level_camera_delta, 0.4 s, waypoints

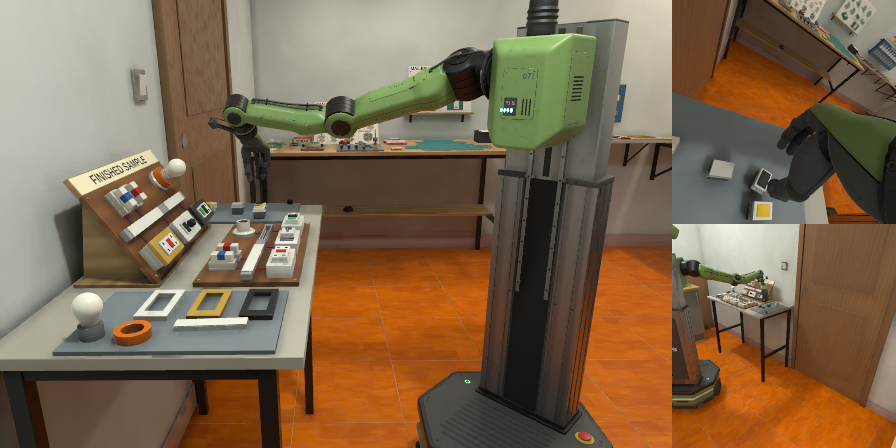R -246 273 1442, 0 100 -5, 36 5 93, 42, tips 15 18 124, 23 75 126, 7 75 125, -10 40 66. Base. Camera 1200, 0 28 96, 100 1 0

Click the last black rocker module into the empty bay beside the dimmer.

R509549499506501499494t500502500i500497500m500497500r499501500 B500500500
